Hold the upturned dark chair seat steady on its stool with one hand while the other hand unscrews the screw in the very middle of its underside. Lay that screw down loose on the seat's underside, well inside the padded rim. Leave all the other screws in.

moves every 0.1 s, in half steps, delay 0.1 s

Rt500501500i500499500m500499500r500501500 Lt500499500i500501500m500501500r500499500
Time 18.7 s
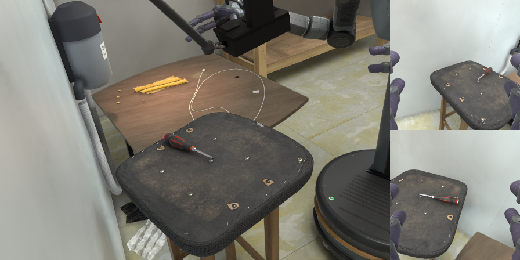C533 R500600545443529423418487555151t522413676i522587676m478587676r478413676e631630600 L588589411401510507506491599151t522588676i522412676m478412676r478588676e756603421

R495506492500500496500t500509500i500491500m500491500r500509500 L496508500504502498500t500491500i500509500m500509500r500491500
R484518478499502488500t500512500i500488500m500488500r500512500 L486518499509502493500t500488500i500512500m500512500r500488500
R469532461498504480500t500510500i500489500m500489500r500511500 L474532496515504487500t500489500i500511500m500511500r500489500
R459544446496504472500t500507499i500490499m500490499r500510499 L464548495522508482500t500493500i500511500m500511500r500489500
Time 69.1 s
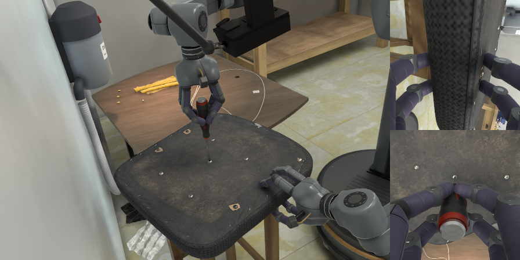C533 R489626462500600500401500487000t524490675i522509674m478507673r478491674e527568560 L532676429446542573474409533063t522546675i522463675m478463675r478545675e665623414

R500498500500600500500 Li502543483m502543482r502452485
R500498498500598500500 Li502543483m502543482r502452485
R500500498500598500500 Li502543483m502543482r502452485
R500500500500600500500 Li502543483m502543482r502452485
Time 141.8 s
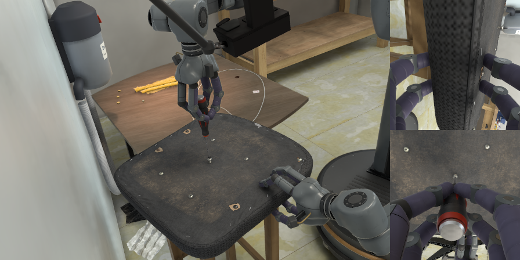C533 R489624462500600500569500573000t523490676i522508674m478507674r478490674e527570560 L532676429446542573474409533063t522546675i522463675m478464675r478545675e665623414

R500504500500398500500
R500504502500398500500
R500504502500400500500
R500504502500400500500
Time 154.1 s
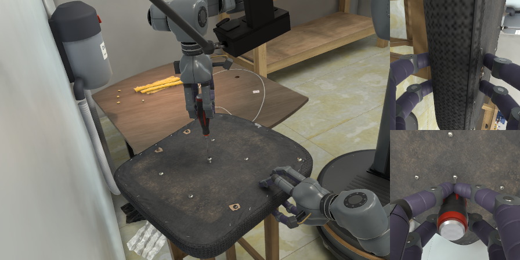C533 R489623461500600500486500401000t523490676i522508674m478507674r478491674e528572559 L532676429445542573474409533063t522546675i522463675m478464674r478546675e665623414

R500504500500406500500
R500504502500398500500
R500504502500398500500
R500504500500400500500
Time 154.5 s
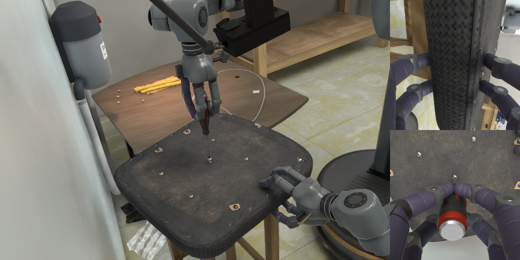C533 R489623462500600500552500415000t523490675i522508674m478507674r478491674e527571559 L532676429445542573475409533063t522546675i522463675m478464674r478546675e665623414

R500504500500400498500
R500504500500398498500
R500504500500398500500
R500504500500400500500
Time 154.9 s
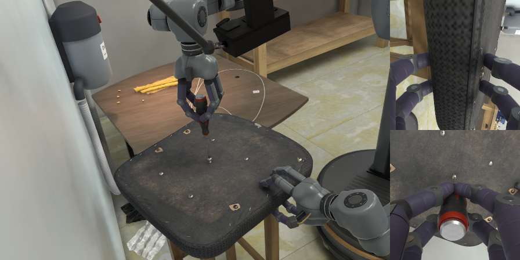C533 R489623462500600500597500474000t523490675i522508674m478507674r478491674e527570559 L532676429445542573474409533063t522546675i522463675m478464674r478546675e665623414

R500504500500400500500
R500504500500400500500
R500504500500400500500
R500504500500398500500
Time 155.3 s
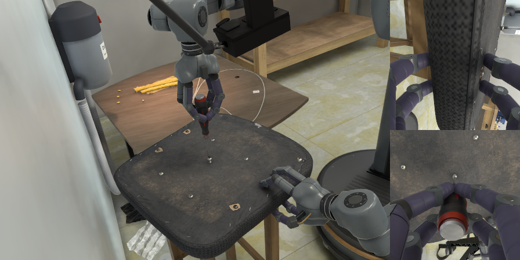C533 R489623462500600500588500547000t523490675i522508674m478507674r478491674e527570560 L532676429445542573474409533063t522546675i522463674m478464674r478546675e665623414

R500504500500398500500
R500504500500400500500
R500504500500400500500
R500504500500400500500
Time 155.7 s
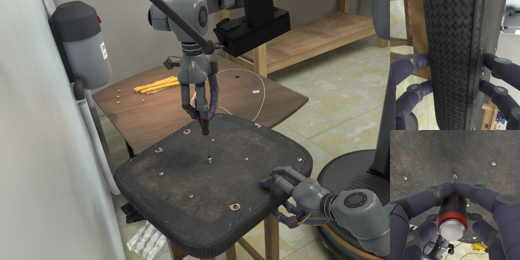C533 R489623461500600500532500595000t523490675i522508674m478507674r478491674e527569560 L532676429445542573474409533063t522546675i522463675m478464674r478546675e665623414

R500504502500398500500
R500504502500398498500
R500504502500400498500e498488500
R498504500500400500500
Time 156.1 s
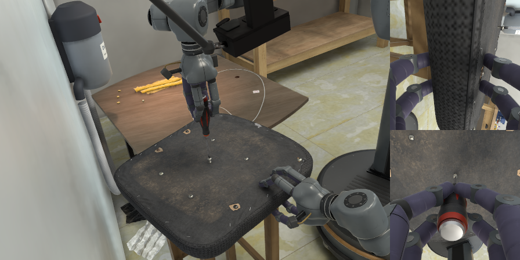C533 R489623461500600500457500590000t523490675i522508674m478507674r478491674e527569560 L532676429445542573474409533063t522546675i522463674m478464674r478546675e665623414

R500504500500400500500
R500504500500400500500
R498504502500398500500
R498504502500398500500
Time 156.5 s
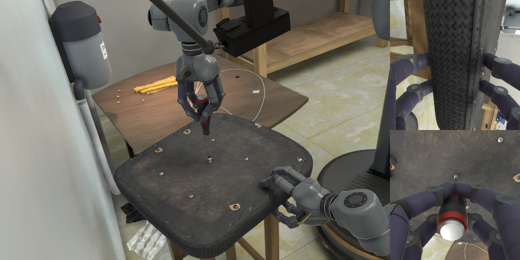C533 R489623461500600500407500536000t523490675i522508674m478507674r478491674e527567560 L532676429445542573474409533063t522546675i522463675m478464674r478546675e665623414

R500504502500400500500
R500504500500400500500t499510495m500486493
R500504500500400500500
R500504500500400500500
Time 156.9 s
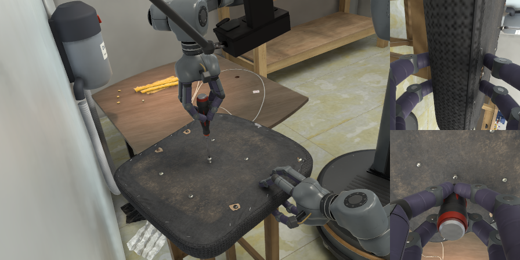C533 R489623461500600500407500462000t523490675i522508674m478506674r478490674e527567560 L532676429445542573474409533063t522546675i522463675m478464674r478546675e665623414

R500504502500412500500
R498504502500450500500
R498504500500484500500
hold
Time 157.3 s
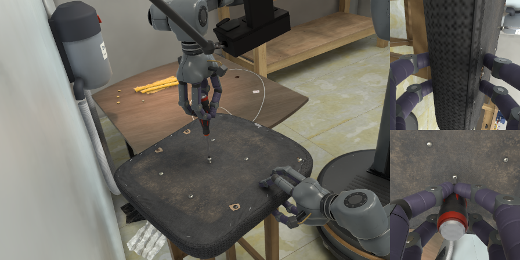C533 R489623462500600500437500422000t524490675i522508674m478506674r478490674e527567560 L532676429445542573474409533063t522546675i522463675m478464674r478546675e665623414

hold
R500500500
R500498500500506498500
R500498500500542500500
R500498500500580500500
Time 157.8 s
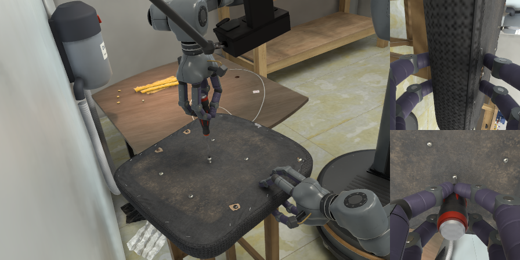C533 R489623461500600500436500423000t524490675i522508674m478506674r478491674e527567560 L532676429445542573474409533063t522546675i522463674m478464674r478546675e665623414

R500498500500596500500
R500498500500600500500
R500498500500600500500
R500500500500600500500
